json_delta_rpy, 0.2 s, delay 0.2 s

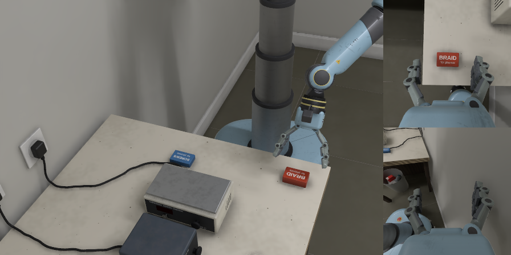R 269 -251 257, 83 29 -47, 42 -89 19, 104. L 229 550 60, 41 39 -82, 70 -71 1, 104. Camera 752 1286 956, -23 -72 -65, -93 36 -7

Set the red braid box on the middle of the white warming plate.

{"left": {"position": {"x": 1.2, "y": 1.0, "z": -3.7}, "rotation": {"roll": 0.0, "pitch": 0.0, "yaw": 0.2}}}
